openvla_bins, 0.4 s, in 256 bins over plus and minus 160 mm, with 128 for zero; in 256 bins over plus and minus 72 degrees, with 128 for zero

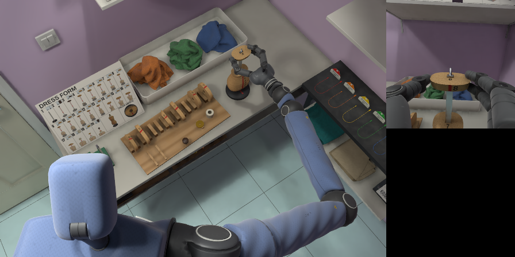R 220 -325 1686, -55 -72 43, 83 -50 22, 76, tips 0 -55 177, 15 41 178, -15 47 178. Base. Camera 1668, -5 -45 -89

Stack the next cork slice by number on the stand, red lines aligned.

131 155 182 128 128 128 103 128 128 128 128 128 128 128 128 128 128 128 128
